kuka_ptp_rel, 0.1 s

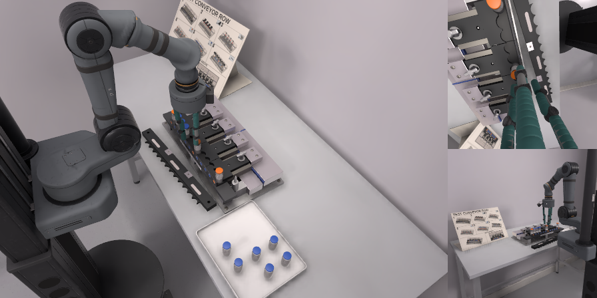R joints -14 12 -7 134 -16 62 38, 421 50 968, 1 0 -100, -79 -62 -1, 36. Torso joints 708. Base. Camera 209 -660 1746, 27 60 -75, 92 -40 1

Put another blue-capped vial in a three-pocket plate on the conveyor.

PTP_REL {A1 4.32, A2 0.53, A3 -0.19, A4 0.54, A5 0.17, A6 -0.42, A7 -4.75}
